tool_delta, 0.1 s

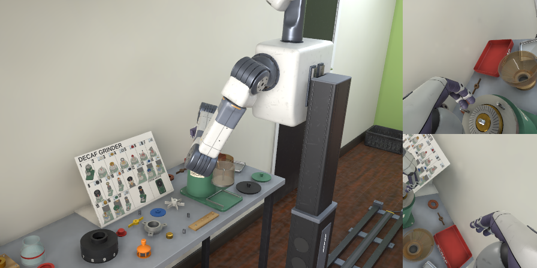R 200 566 1971, 0 100 0, -99 0 16, 96, tips 15 -12 123, 21 106 124, 4 106 125, -13 107 122, -28 104 102. L 26 724 1757, 0 100 0, 27 0 -96, 54, tips 15 -12 125, 24 -81 126, 7 -80 125, -10 -40 66, -22 -39 59. Base. Camera 961, 1 36 93, 100 -3 0

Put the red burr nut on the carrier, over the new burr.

R500500500t500500500i500500500r500500500 L472517482500500501488t500491500i500505500m500506500r500500501l500500500
